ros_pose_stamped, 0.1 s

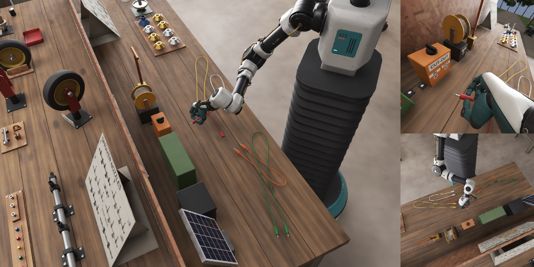R 329 -533 74, 34 -12 -93, -50 -86 -7, 2, tips 17 34 106, 19 56 108, 6 45 63, -10 43 56, -22 42 51. Base. Camera 1268 3 1313, -55 -31 -78, -43 90 -5
pose: {position: {x: 0.3291, y: -0.5331, z: 0.0745}, orientation: {x: 0.947, y: -0.264, z: 0.184, w: 0.014}}
gripper: {position: 0.0015}
thumb: {thumb_x: 0.0174, thumb_y: 0.0344, thumb_z: 0.1061}
index: {index_x: 0.0193, index_y: 0.0563, index_z: 0.1082}
middle: {middle_x: 0.0062, middle_y: 0.0455, middle_z: 0.0627}
ring: {ring_x: -0.0105, ring_y: 0.0431, ring_z: 0.0559}
little: {little_x: -0.0219, little_y: 0.0417, little_z: 0.0509}
base: {forward: 0.0000, left: 0.0000, turn_left: 0.000}

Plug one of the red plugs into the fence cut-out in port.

pose: {position: {x: 0.3445, y: -0.5638, z: 0.0628}, orientation: {x: 0.913, y: -0.366, z: 0.179, w: 0.027}}
gripper: {position: 0.0000}
thumb: {thumb_x: 0.0185, thumb_y: 0.0426, thumb_z: 0.1026}
index: {index_x: 0.0203, index_y: 0.0493, index_z: 0.1042}
middle: {middle_x: 0.0063, middle_y: 0.0455, middle_z: 0.0627}
ring: {ring_x: -0.0107, ring_y: 0.0434, ring_z: 0.0556}
little: {little_x: -0.0213, little_y: 0.0412, little_z: 0.0514}
base: {forward: 0.0001, left: 0.0000, turn_left: 0.000}
